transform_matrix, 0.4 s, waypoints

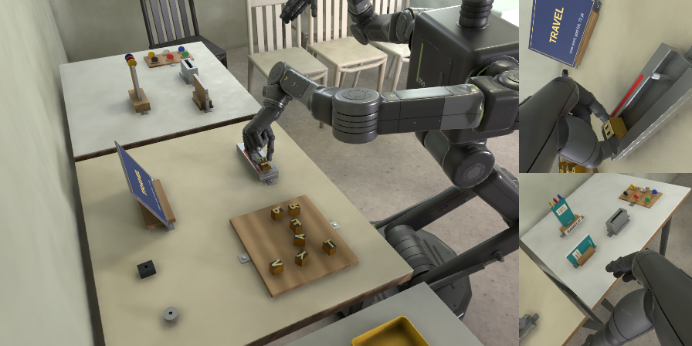R 366 -381 290, 40 64 -66, 68 -69 -25, 96, tips 15 -12 123, 21 106 124, 4 106 125, -13 107 122, -28 104 102. L 538 19 44, -14 46 -88, -96 -28 1, 11, tips 14 -29 124, 15 -65 125, 6 -45 63, -10 -43 56, -22 -42 51. Base. Camera 665 871 694, -11 -77 -63, -99 14 0
right matrix: 0.614 0.678 0.404 0.366 0.346 -0.691 0.635 -0.381 0.710 -0.250 -0.658 0.290; gripper: 0.096; thumb: 0.015 -0.012 0.123; index: 0.021 0.106 0.124; middle: 0.004 0.106 0.125; ring: -0.013 0.107 0.122; little: -0.028 0.104 0.102
left matrix: 0.241 -0.960 -0.140 0.538 -0.841 -0.278 0.463 0.019 -0.484 0.006 -0.875 0.044; gripper: 0.011; thumb: 0.014 -0.029 0.124; index: 0.015 -0.065 0.125; middle: 0.006 -0.045 0.063; ring: -0.010 -0.043 0.056; little: -0.022 -0.042 0.051
base: 0.000 0.000 0.000

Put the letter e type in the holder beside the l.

left matrix: 0.241 -0.960 -0.139 0.537 -0.841 -0.278 0.463 0.021 -0.484 0.005 -0.875 0.040; gripper: 0.000; thumb: 0.015 -0.040 0.121; index: 0.016 -0.054 0.122; middle: 0.006 -0.044 0.063
